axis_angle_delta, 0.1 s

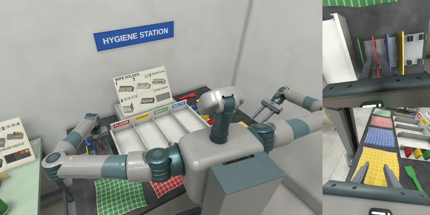R 377 -532 122, -13 76 -64, 99 17 0, 54. L 524 515 43, 0 0 -100, -18 98 0, 24. Base. Camera -376 334 982, 78 -20 -60, -28 -96 -4

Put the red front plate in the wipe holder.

right position: 0.0 0.0 0.0; rotation: 0.22 0.97 0.01 0.1
left position: 0.0 0.0 -1.3; rotation: -0.12 -0.99 0.08 0.1
base: 0.0 0.0 0.0
